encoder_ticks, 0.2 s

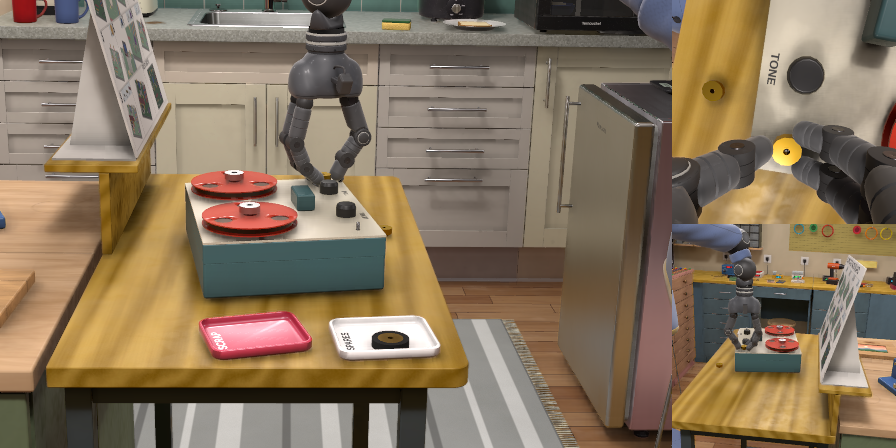R joints 126 35 -117 117 -73 23 139, 674 -165 103, 0 0 -100, 87 49 0, 15, tips 0 -20 177, 15 16 179, -15 17 178. Torso joints 549. Base. Camera 355 1443 512, 18 -94 -29, -98 -19 2
3477,2450,717,3377,1218,2311,3628,15,0,-20,177,15,16,179,-15,17,178,549,0,0,2048

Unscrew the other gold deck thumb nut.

3492,2445,695,3378,1236,2316,3354,0,0,-14,174,15,12,177,-15,13,176,549,0,0,2048
